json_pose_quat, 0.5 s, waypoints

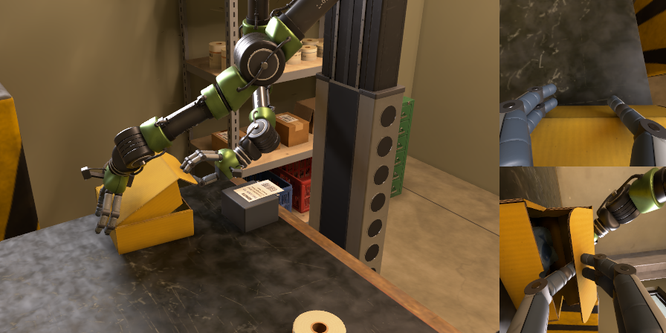R 421 -70 990, 99 -14 7, -7 1 100, 0, tips 0 -11 146, 12 5 144, -12 5 145. L 657 -85 915, 40 -6 -91, -23 -97 -4, 74, tips 0 46 146, 12 -47 147, -12 -45 147. Base. Camera 990 1053 1612, -51 -74 -44, -82 57 0
{"right": {"position": [0.421, -0.070, 0.990], "rotation": [0.551, 0.516, 0.448, 0.479], "gripper": 0.000, "thumb": [0.000, -0.011, 0.146], "index": [0.012, 0.005, 0.144], "middle": [-0.012, 0.005, 0.145]}, "left": {"position": [0.657, -0.085, 0.915], "rotation": [0.005, 0.971, -0.118, 0.209], "gripper": 0.074, "thumb": [0.000, 0.046, 0.146], "index": [0.012, -0.047, 0.147], "middle": [-0.012, -0.045, 0.147]}, "base": [0.000, 0.000, 0.000]}

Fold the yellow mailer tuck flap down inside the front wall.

{"right": {"position": [0.427, -0.071, 0.984], "rotation": [0.548, 0.520, 0.450, 0.476], "thumb": [0.000, 0.010, 0.135], "index": [0.012, -0.010, 0.137], "middle": [-0.012, -0.011, 0.137]}, "left": {"position": [0.654, -0.084, 0.912], "rotation": [0.004, 0.971, -0.121, 0.207], "gripper": 0.077, "thumb": [0.000, 0.047, 0.145], "middle": [-0.012, -0.047, 0.146]}}
